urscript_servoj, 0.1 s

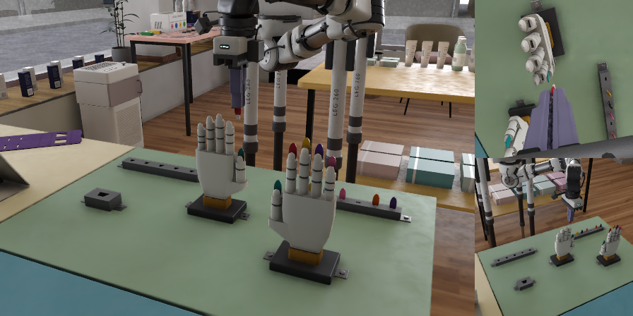R joints -62 111 79 87 70 101 57, 754 137 239, 1 0 -100, -100 -7 -1, 2. Torso joints 567. Base. Camera 1477 521 459, -82 -44 -38, -47 88 -1
servoj([-1.0794, 1.9303, 1.3807, 1.5159, 1.2213, 1.7550, 1.0002])
rq_move(251)
set_torso([0.567])
set_base([0.000, 0.000, 0.0000])

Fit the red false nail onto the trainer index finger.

servoj([-1.0353, 1.9367, 1.3890, 1.4738, 1.2273, 1.7560, 0.9989])
rq_move(254)
